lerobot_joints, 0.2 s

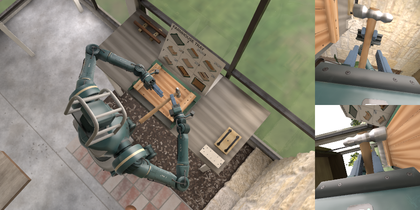R joints 37 50 -50 115 -67 24 36, 457 -40 177, 33 94 -12, -2 -12 -99, 23. L joints 69 53 -92 110 5 29 -27, 418 18 180, 7 -100 -1, 1 -1 100, 46. Torso joints 405. Base. Camera 164 -442 1744, 12 26 -96, 80 -60 -6
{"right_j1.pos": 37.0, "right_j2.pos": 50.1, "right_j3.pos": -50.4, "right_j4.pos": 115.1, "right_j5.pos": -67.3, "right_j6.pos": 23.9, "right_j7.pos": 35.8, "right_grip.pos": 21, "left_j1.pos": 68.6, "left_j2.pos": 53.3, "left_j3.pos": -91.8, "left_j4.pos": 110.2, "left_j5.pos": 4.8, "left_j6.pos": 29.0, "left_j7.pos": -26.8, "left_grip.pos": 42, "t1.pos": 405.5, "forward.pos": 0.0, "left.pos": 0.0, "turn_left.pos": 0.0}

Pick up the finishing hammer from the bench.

{"right_j1.pos": 31.5, "right_j2.pos": 44.4, "right_j3.pos": -44.9, "right_j4.pos": 112.4, "right_j5.pos": -59.7, "right_j6.pos": 27.5, "right_j7.pos": 25.3, "right_grip.pos": 0, "left_j1.pos": 67.9, "left_j2.pos": 53.2, "left_j3.pos": -91.2, "left_j4.pos": 110.6, "left_j5.pos": 5.2, "left_j6.pos": 28.2, "left_j7.pos": -27.4, "left_grip.pos": 42, "t1.pos": 405.7, "forward.pos": 0.0, "left.pos": 0.0, "turn_left.pos": 0.0}
